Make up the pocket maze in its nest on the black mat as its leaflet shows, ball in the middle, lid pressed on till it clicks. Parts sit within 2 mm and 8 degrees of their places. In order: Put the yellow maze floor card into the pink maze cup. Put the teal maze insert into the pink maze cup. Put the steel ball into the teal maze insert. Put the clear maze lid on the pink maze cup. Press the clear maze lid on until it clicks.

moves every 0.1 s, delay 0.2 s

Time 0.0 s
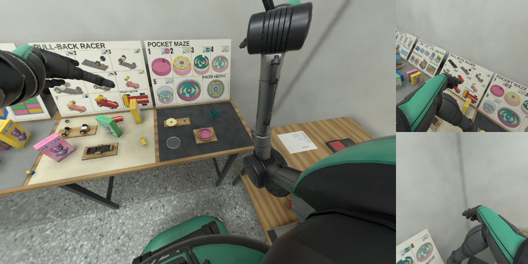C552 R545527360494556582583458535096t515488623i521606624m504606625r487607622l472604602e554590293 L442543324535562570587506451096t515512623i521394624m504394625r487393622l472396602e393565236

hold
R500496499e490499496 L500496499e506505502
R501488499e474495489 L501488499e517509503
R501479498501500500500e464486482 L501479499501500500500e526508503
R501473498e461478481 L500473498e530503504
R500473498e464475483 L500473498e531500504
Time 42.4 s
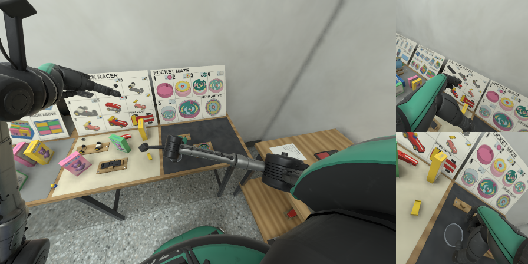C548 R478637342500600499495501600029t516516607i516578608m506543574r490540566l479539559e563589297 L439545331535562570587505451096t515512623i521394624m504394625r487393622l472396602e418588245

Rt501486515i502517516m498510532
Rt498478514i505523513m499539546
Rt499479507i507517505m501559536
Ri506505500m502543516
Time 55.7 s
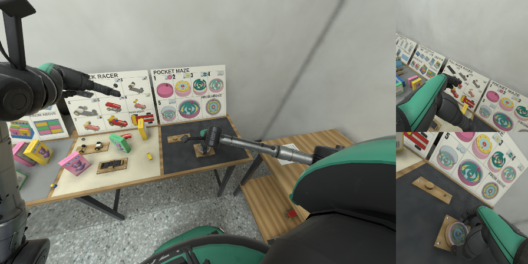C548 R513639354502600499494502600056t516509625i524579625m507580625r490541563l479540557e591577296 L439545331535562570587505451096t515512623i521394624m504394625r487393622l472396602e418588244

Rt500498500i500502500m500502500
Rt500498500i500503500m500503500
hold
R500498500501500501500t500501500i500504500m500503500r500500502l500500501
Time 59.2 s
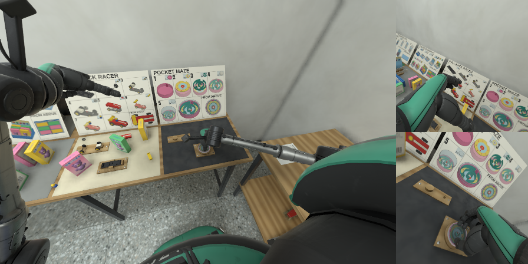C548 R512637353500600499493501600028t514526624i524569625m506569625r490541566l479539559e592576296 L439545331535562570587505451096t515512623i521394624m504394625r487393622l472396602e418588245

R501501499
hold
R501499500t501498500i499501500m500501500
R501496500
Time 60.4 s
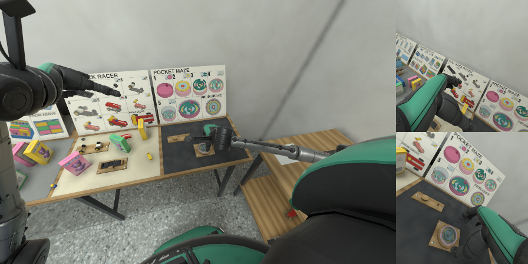C548 R515621348494599516493484598069t515505624i524589625m507589625r490541566l479539559e601570292 L439545331535562570587505451096t515512623i521394624m504394625r487393622l472396602e418588244

R506484483510500504500
R503493492
hold
R500500500500500500500
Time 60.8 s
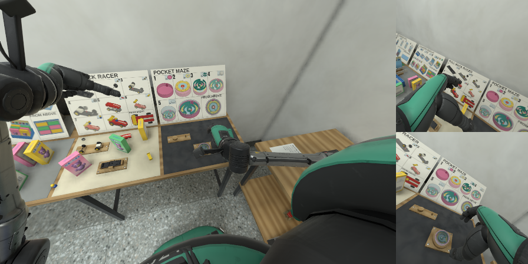C548 R518610340486592535495464593073t515503624i524590625m507590625r490541566l479539559e610562287 L439545331535562570587505451096t515512623i521394624m504394625r487393622l472396602e418588245

hold
hold
hold
hold
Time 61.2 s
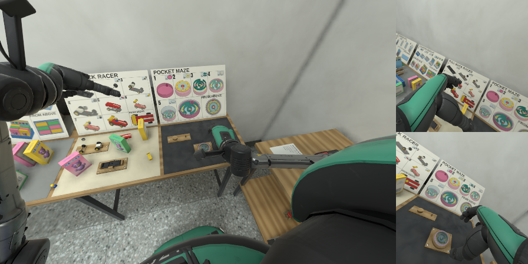C548 R518610339485592536496463593073t515503624i524590625m507590625r490541566l479539559e611561286 L439545331535562570587505451096t515512623i521394624m504394625r487393622l472396602e418588244

hold
hold
hold
hold
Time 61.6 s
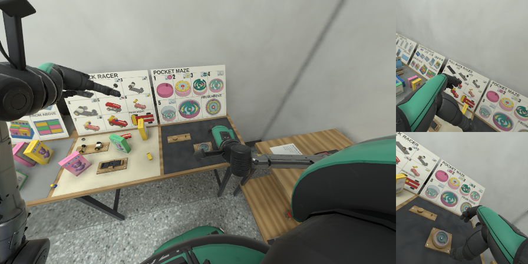C548 R518610339485592536496463593073t515503624i524590625m507590625r490541566l479539559e611561286 L439545331535562570587505451096t515512623i521394624m504394625r487393622l472396602e418588245

hold
hold
hold
hold
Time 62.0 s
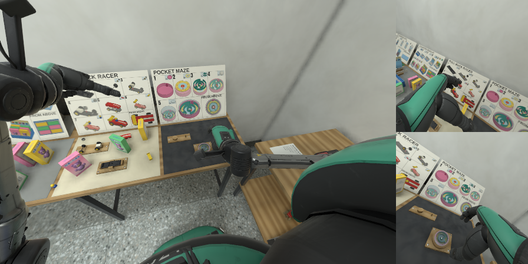C548 R518610339485592536496463593073t515503624i524590625m507590625r490541566l479539559e611561286 L439545331535562570587505451096t515512623i521394624m504394625r487393622l472396602e418588245

done
